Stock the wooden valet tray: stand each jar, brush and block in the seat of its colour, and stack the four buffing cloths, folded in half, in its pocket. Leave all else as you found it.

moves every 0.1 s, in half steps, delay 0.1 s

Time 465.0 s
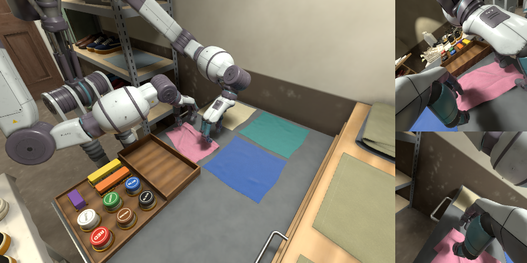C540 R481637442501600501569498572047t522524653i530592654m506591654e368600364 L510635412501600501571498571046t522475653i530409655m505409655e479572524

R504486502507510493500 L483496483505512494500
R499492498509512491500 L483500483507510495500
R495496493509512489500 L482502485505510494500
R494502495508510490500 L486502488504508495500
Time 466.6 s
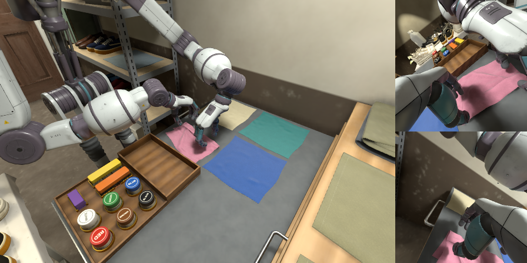C540 R481637442511599509577486562047t522524653i530592654m506591654e358602366 L505636408508599507577489563046t522475653i530409655m505409655e481573519

R500512500502498499500 L500512500500498500500
R500512500 L498514501
R499512498 L500512500
R499512498 L499512498
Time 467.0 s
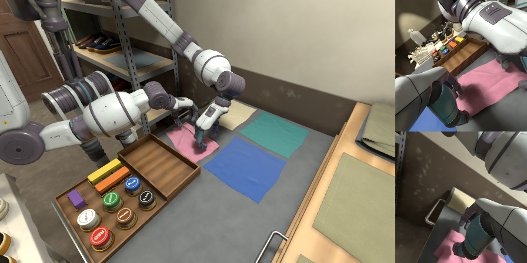C540 R481639442511599510577485563047t522524653i530592654m506591654e357602366 L505639408508599507576489564046t522475653i530409655m505409655e480573519

R499512498 L499512498500498500500
R500512500 L498512501
R500510500500500497500 L500512500
R500510500 L500512500
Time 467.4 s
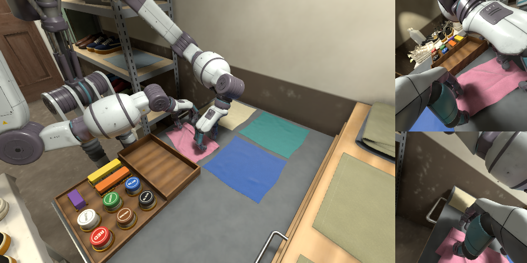C540 R481641442511599510576485563047t522524653i530592654m506591654e357602366 L505641408508599507576489564046t522475653i530409655m505409655e479574518

R500512500 L499512498500498500500
R502510499500498500500 L500510500
R502506499 L500506500
hold
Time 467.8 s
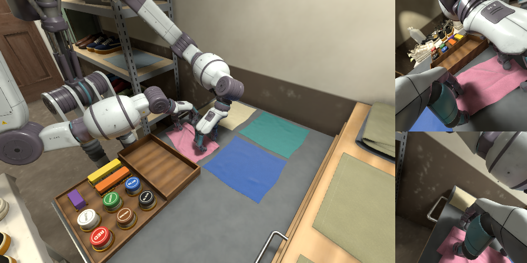C540 R481643442512599510576484563047t522524653i530592654m506591654e356602366 L505644408508599507575489565046t522475653i530409655m505409655e479575518

hold
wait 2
R500504500 L500504500
R500508500 L500506500
L500508500
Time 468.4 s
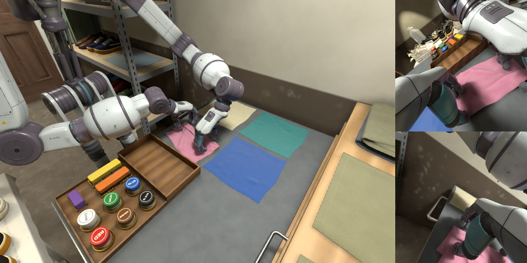C540 R481644442512599510576484563047t522524653i530592654m506591654e356602365 L505644408508599507575489565046t522475653i530409655m505409655e479575518

hold
R500504500 L501506502
R500502500 L501504502
R501502502 L502504503
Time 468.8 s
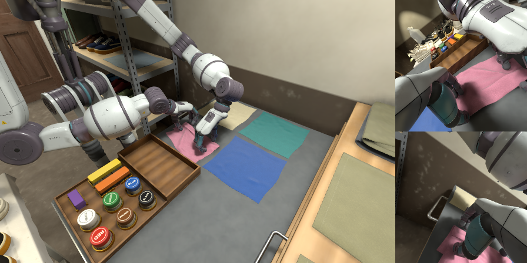C540 R481644442512599510576485563046t521525653i530592654m506591654e356601365 L505644408508599507575490565046t522475653i530410655m505409655e478575518

R505502504 L506502505
R509502509 L511502512i501499500
R511500512t500501500 L515502514
R513500515 L518502519
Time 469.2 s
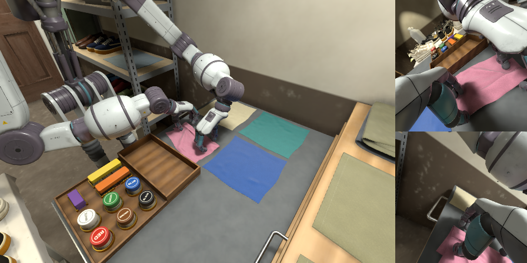C540 R482644442512599510576485563048t521523653i530592654m506591654e357602366 L505644409507599507575490565047t522475653i530408655m505409655e479575518

R517500517t500502500 L521502520
R517500517 L522500521499498498500
R514498517 L521500520i500503500
R514498517500498500500 L519500521
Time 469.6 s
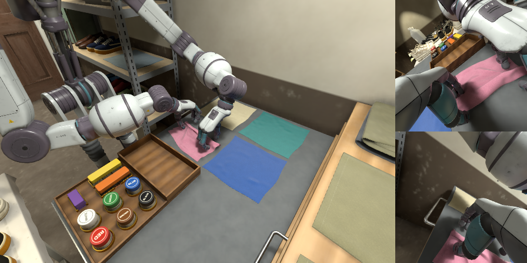C540 R485644446512599510576485563046t521525653i530592654m506591654e360602369 L509644412508600506575490565047t522475653i530407655m505408655e479574521

R514500517 L518500519502500499500
R516500516 L517502517i499502499
R513502515 L516502516i499500500
R512500514 L515504514500498500500
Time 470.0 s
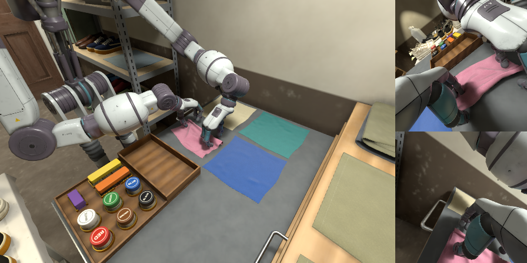C540 R487643449512599510575485564046t521525653i530592654m506591654e364602371 L513644416508599507575490566046t522475653i530410655m505408655e480572523

R509502513 L515504514i500499500
R509502509 L510502510
R506504505 L509502509m501501500
R504502502
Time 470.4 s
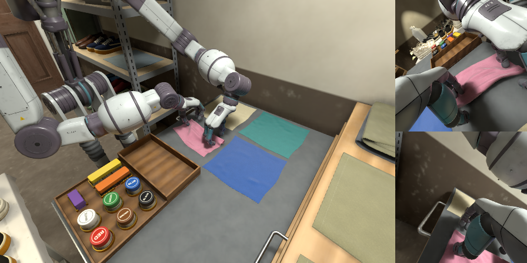C540 R489644451512599510575485564046t521525653i530592654m506591654e366602373 L515644418508599506574490566047t522475653i529408655m505408655e480572524

L502502503m500502500
Li501501500m500502499
Rt501500500
Li500502500
hold
Li500502500m500499501
hold
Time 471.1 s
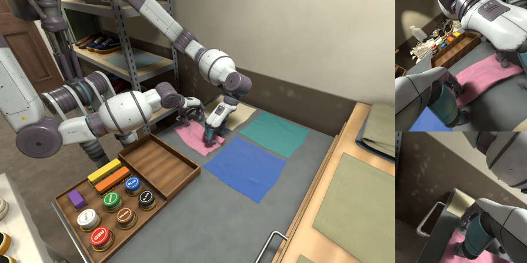C540 R490644452512599510575485564047t521524653i530592654m506591654e366602373 L515644419508599507574490566046t522475653i530409655m506409654e480571524

R503506500498502504500t501501500 L503504500498500504500
R504508502494506509500 L504506502497498507500
R506508501491510511500 L502506503494498509500
R506506501491512511500 L502506503493500507500
R504506499492510510500 L502506503495500506500
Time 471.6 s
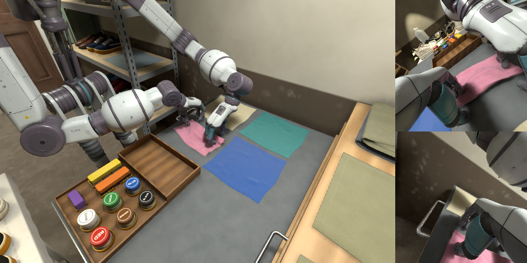C540 R490644452507600506578491562046t521525653i530592654m506591654e368603376 L516645419504600504574494567046t522475653i530409655m506409654e480572524

R503504500496508508500 L501506502496500505500
Lm499499500
R501502502498502501500t501499500
R501502502
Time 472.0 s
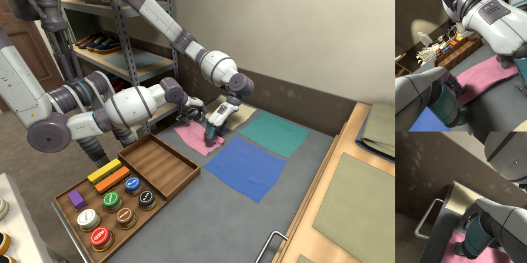C540 R491645451502600502582497558045t521526653i530592654m506591654e370603380 L516645419500600501574500567046t522475653i530409655m506409654e479572524

R501504502
hold
Lm500499501
hold
Rt502499501
Ri500501501 Lt500499500
R499504498t501503500i500498500m500496500 Lt500496500i500504500m500503500
R498506497t500505500i500496500m500495500 L498506497t500495500i500505500m500505500
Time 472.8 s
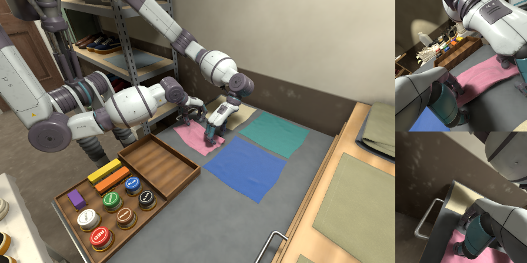C540 R491645451501600501582498558046t521525653i530592655m506591654e371603380 L516645419500600501574500567045t522475653i530410655m505409654e479572524

R495506496t500505500i500495500m500495500 L497506495t500495500i500505500
R495504496t500504500i500496500m500495500 L497506495t500495500i500505500m500505500
R495504496t500504500i500496500m500495500 L497504495t500495500i500505500m500504500
R497504495t501504500i500496500m500495500 L497504495t500495500i500505500m500504500
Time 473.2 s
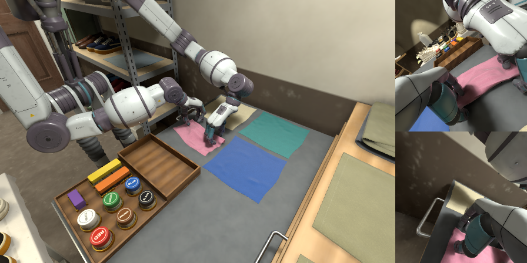C540 R490645451501600501582498557035t521530653i530587654m506584654e370603380 L515645418500600501574500567034t522469653i530415655m506415654e479573524

R494504495t501504500i500496500m500495500 L497506495t500495500i500505500m500504500
R494504495t501504500i500496500m500495500 L497506495t500496500i500506500m500504501
R494504495t500504500i500496500m500495500 L495504496t499495500i500506500m500504501
R495504493t501503500i500496500m500495500 L495504496t499495500i500506500m500505500
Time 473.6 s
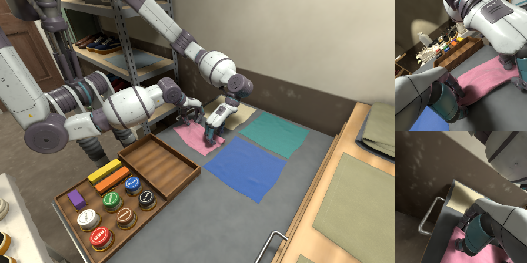C540 R488645450502600501582498557024t521535653i530582654m506578654e368603379 L514645417500600501574500567023t522463654i530420655m506420654e479573523

R495504493t501503500i500496500m500495500 L497506495t500495500i500506500m500505500
R495504496t500503500i500496500m500495500 L497506495t500495500i500507500m500505500
R495506496i500495500m500495500 L497504495t500495500i500507500m500505500
Rt500502501i500495500m500495500 L498506497t500495500i500507500m500505500
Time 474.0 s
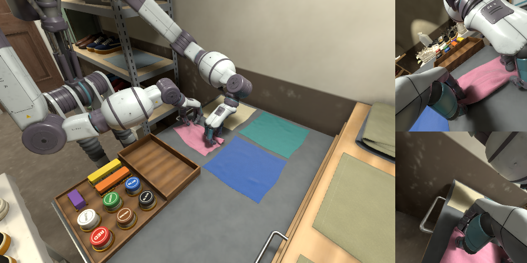C540 R487645449502600501582498557013t521541652i530577655m506572655e367603378 L513645416500600501574500567011t521457654i530426655m506426655e478573523

R498504497t501502501i500495500m500495500 L499506498t500494500i500508499m500505500
R498504497t500502501i500494500m500494500 L499506498t500494500i500503499m500505500
R498506497t500504500i500494499m500494499 Lt500493499m500506500
Rt500505500i500493499m500493499 L500504500t500497499m500506500
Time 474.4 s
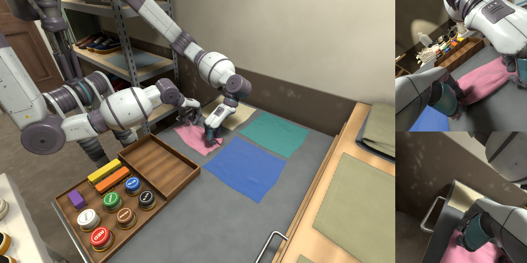C540 R487645449502600502582498557006t521544653i530573655m506567656e366603378 L512645416500600501574500567004t521454655i530431655m506430655e478573523

Rt500505500i500494500m500494499 Lt501491498i500506499m500502499
Rt500505500i500495500 Lt501484495i500511497m501504497
R502506499t500501500i500493500 Lt502477492i499515495m501506496
R500504497t501504499 Lt502476492i499515494m501507497
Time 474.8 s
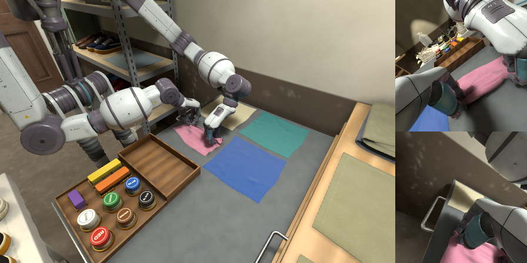C540 R487645449502600502582498557000t521545654i530568656m506563656e366603378 L512645416500600501574499567000t521453654i530431656m506432655e478573523

Rt501512496i500492497m500495497 L503506500
R499506498t502519494i499489495m501493496 L503506500t502477492
Rt502524492i499486494m501491496 Li499516494
Rm501492496
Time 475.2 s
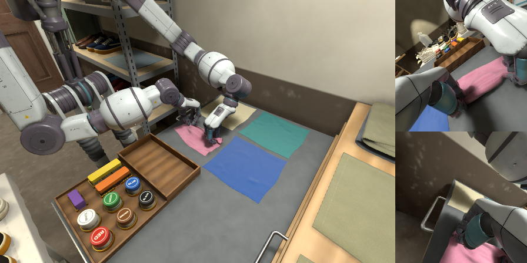C540 R487645449502600502582498557000t521547654i530565655m506562655e366603378 L512645416500600501574499567000t521452654i530431656m506432655e478573523

hold
R502504499
R500500497 L502502499
R498492497 L500494497499500498500
R495480493501498502500 L498484497
R494468492501498504500 L497470495496500498500
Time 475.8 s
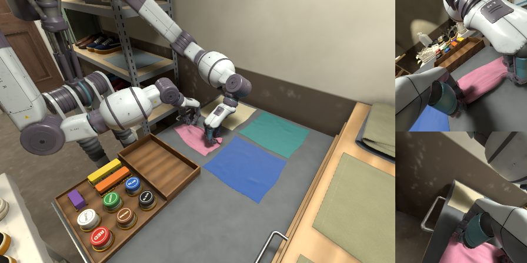C540 R486644448502600502582498558000t521548654i530565655m506562655e366603377 L512644416500600501574499567000t521451654i530431656m506432655e478573523

R493460490501496504500 L493460493496498498500
R490456490502496503500 L491456491496498498500
R489456488503496505500 L491456491495498496500
R488454486503494505500 L491456491495498496500
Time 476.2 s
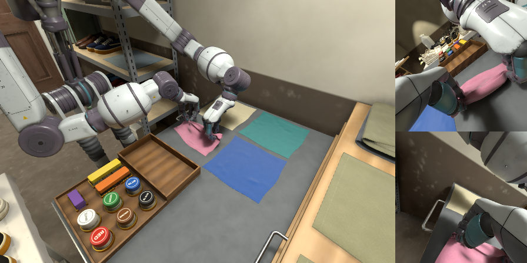C540 R485636446499600503580499560000t521548654i530565655m506562655e367603374 L511636414502600498573499568000t521451654i530431656m506432655e479572526

R488454486503492505500 L491456491495498496500
R487456485503492505500 L492456489495498496500
R487458485503492505500 L492456489494498495500
R486458483503492505500 L489456488494498495500
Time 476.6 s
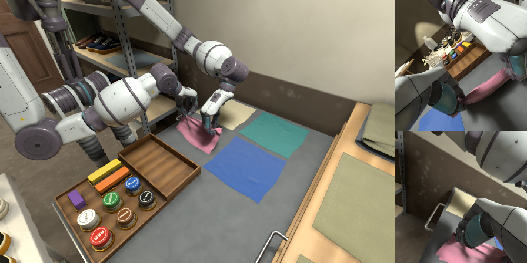C540 R482626443496600505577500564000t521548654i530565655m506562655e369601370 L509627412506600495572499569000t521451654i530431656m506432655e479570529

R483460480503492505500 L487460485495498496500
R480464475503494505500 L483464480495498496500
R474474469503494505500 L479472473496496498500
R470482467502494503500 L473478468496496498500
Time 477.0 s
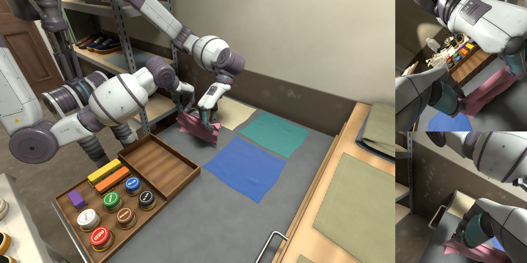C540 R478619439494600507574500567000t521548654i530565655m506562655e370600365 L507619409510599491571499570000t521451654i530431656m506432655e479569530

R466490465502494503500 L469488466
R466494465501494502500 L468494464497498500500
R468498464501496502500 L468498464
R468498464501496502500 L468498464499498498500
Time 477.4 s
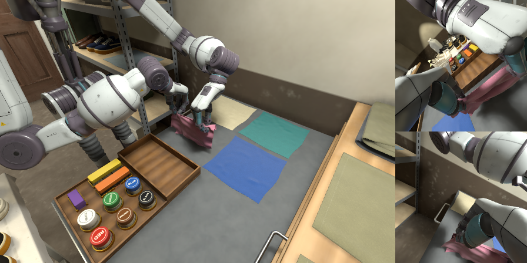C540 R472616432493599507571500570000t521548654i530565655m506562655e366598358 L501616402510599490569500572000t521451654i530431656m506432655e479571527

R465498464501496502500 L469498466499496498500
R466498462501496502500e466492472 L468498464
R466500462501496502500 L468500464
R468500464501496502500 L469500463500498500500
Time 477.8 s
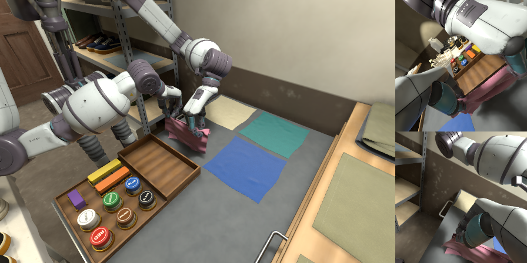C540 R465616425492599508569500572000t521548654i530565655m506562655e359597351 L494616394511599490568500573000t521451654i530431656m506432655e477574523

R466502462 L469502463
R466502465500496500500 L468504464501498502500
R466506465 L468506464
R468506464 L469506463501500502500
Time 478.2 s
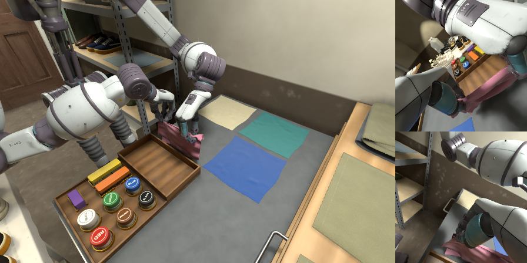C540 R458616417492599508567500574000t521548654i530565655m506562655e351594345 L488617387511599490567500574000t521451654i530431656m506432655e476577517

R466510465498500501500 L470510465501500502500
R466512465 L469514466502500503500
R466516465497500500500 L470516467502500503500
R467516467498500497500 L472518466502500503500
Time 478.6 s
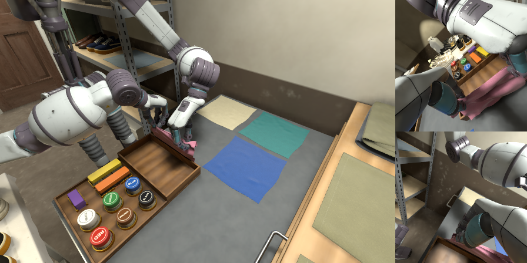C540 R452618410492599507567500574000t521548654i530565655m506562655e343591339 L482619380509599492567500574000t521451654i530431656m506432655e475580510

R468520469498500497500e448484485 L473522468502500503500
R470522467498500497500 L473524468502500503500
R469526470496500498500 L474524469502500503500
R471528469496500498500 L474528469503500505500
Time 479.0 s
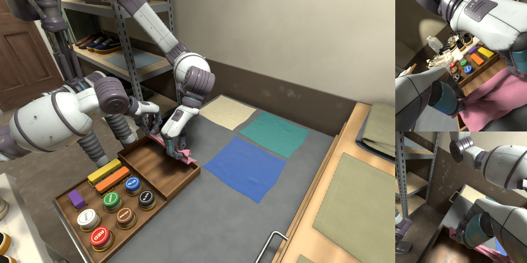C540 R446622403495600505567500574000t521548654i530565655m506562655e333587336 L476623374507600494567500574000t521451654i530431656m506432655e473583503

R471530472496500498500 L475528471502500506500
R473530472494500499500 L478530472500500507500
R474534474493500500500 L477532474500500507500
R477536477493500500500 L480534475500500507500
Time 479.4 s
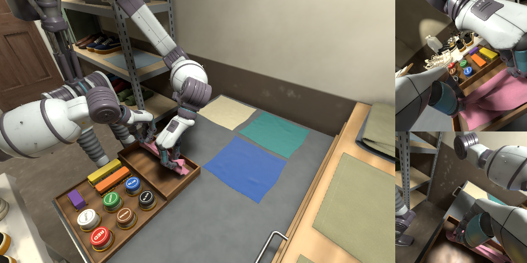C540 R440628397496600502567502574000t521548654i530565655m506562655e324584332 L471629368502600495567502574000t521451654i530431656m506432655e471585497

R477538477491500501500 L481536477499500508500
R478538479491500501500 L483538480496500508500
R483534483492500503500 L486534483496500508500
R486530488492500503500 L491528487496500508500
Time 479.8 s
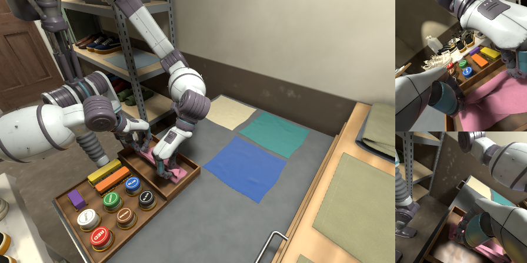C540 R436636393495600496567506574000t521548654i530565655m506562655e320581331 L467636364497600494567507574000t521451654i530431656m506432655e468588493

R491522491492500503500 L494520492
R495516496 L497514495497500502500
L498506497
R498502501
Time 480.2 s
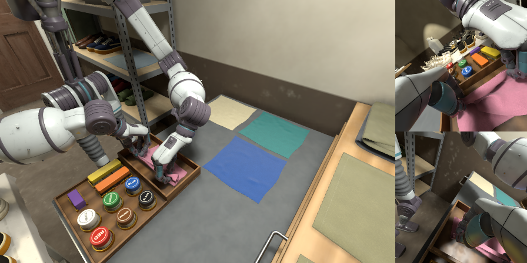C540 R434640391493599492567510574000t521548654i530565655m506562655e319581331 L466640362494599492567510574000t521451654i530431656m506432655e465589491

hold
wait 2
L500500500501500502500t502481493i500513495m500505497
Lt501495497i500502498m500497499
Lt500509499i500489500m500490500
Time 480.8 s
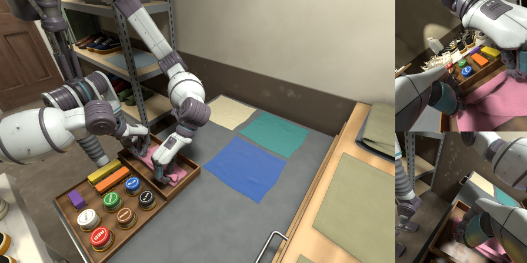C540 R434640391493599492567510574000t521548654i530565655m506562655e319581331 L465640362493599492567511574000t521451654i530431655m506432655e465589491

Lt500513499i499486500m500488500
Lt500515500i500488499m500490500
Lt500508500i500496499m500496500
Lt500502500
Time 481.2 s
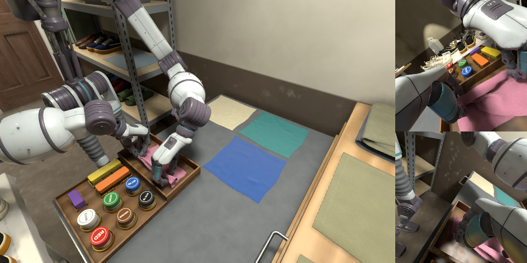C540 R434640391493599492567510574000t521548654i530565655m506562655e318581331 L465640362493599492567511574025t521464653i530419654m506419654e465589491

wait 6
L500496500
L500492500
L500486497502500499500
L500480497503500498500e503500493
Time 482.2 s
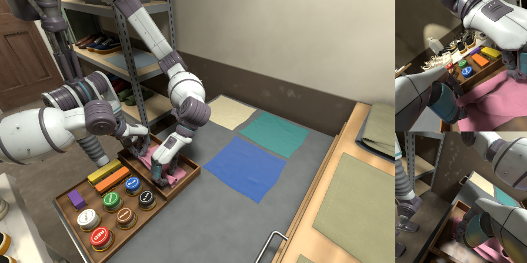C540 R434640391493599492567510574000t521548654i530565655m506562655e318581331 L465639362493599492567511574025t521465653i530419654m506419655e465589491

L499476496504500495500
L499474498505500494500
L502474499507500495500
L506474501507500495500
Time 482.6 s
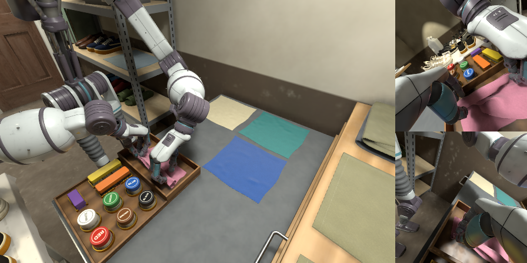C540 R434640391493599492567510574000t521548654i530565655m506562655e319581331 L465635362496600495567507574025t521465653i530419654m506419655e466588490

L507478503505500497500
L507478503505500497500
L505480504
L504484502503500498500
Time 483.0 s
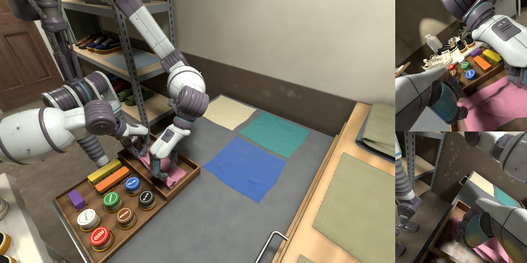C540 R434640391493599492567510574000t521548654i530565655m506562655e319581331 L467630362499600499567502574025t521465653i530419654m506419655e469587489

L504490502
hold
hold
hold
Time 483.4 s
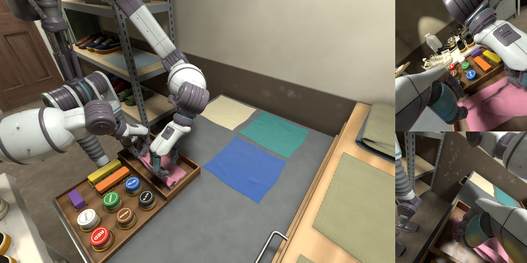C540 R434640391493599492567510574000t521548654i530565655m506562655e319581331 L467628363500600500567500574025t521465653i530419654m506419655e470586488

L502496503499502498500t500503500i500498500m500497500
L509492509t500506500i500494500m500494500
L517486517498502497500t500507500i500493500m500493500
L523482526494502495500
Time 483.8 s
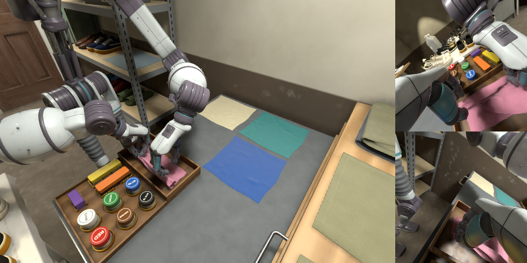C540 R434640391493599492567510574000t521548654i530565655m506562655e319581331 L468627364501600499568500574033t521468653i530415654m506415655e471586489

R500494500 L530476535491504491500
R502486499 L534476542490506490500
R505474497502500499500 L536476548489508488500
R507464495503500498500 L536482551489508488500
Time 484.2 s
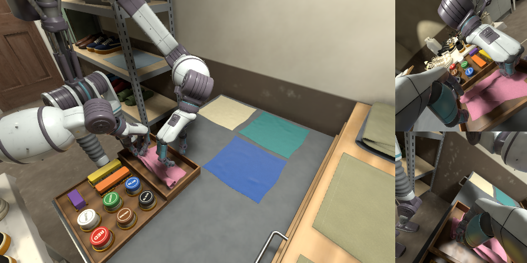C540 R434638391493599492567510574000t521548654i530565655m506562655e319581331 L475622370507600493570500571040t521472653i530412654m506412655e473583497

R510452493504500495500e502492489 L535484554486508488500
R513444491504500495500e506492488 L533486555485510486500
R516442489505500497500e511492485 L533488558485510486500
R516442489505500497500 L533490558485510486500
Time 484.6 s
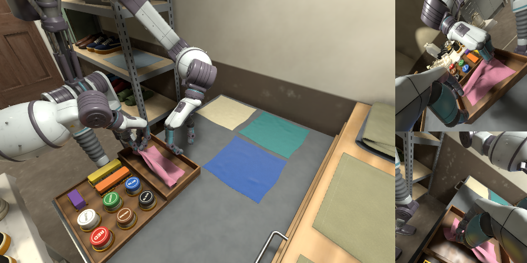C540 R436628389496600495567506574000t521548654i530565655m506562655e319579328 L482619381515597483574500567040t521472653i530412654m506412655e475580511

R518444487505500497500 L533492558482512485500
R520444486 L533492558481514484500
R523444484503500498500 L530492557480518485500
R524446486 L523494554480520485500
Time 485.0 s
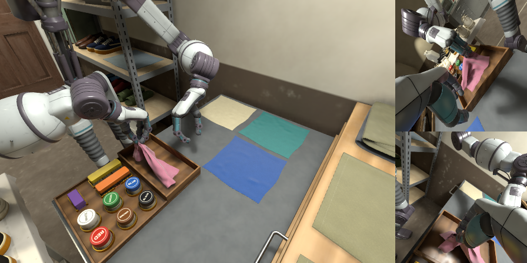C540 R440617387499600498567502574000t521548654i530565655m506562655e322577324 L489617392523592469580500560040t521472653i530412654m506412655e474575526

R529448485503500498500 L521496551478522486500e484476567
R530450484 L516500547478524486500
R532452480 L516500540479522488500
R535452480 L514500534483518490500
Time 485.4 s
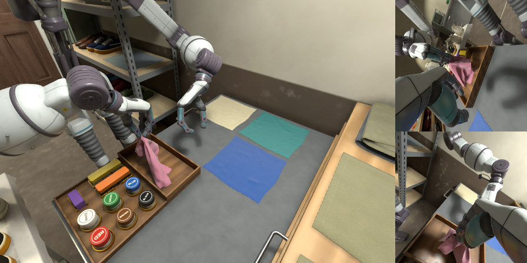C540 R446606384500600500567500574000t521548654i530565655m506562655e328576321 L492615401525584452589500546040t521472653i530412654m506412655e471570540

R538454481 L509500523488512494500
R538456481e549502493 L506500515493508497500
R538456481 L502500506497504500500
R538456481
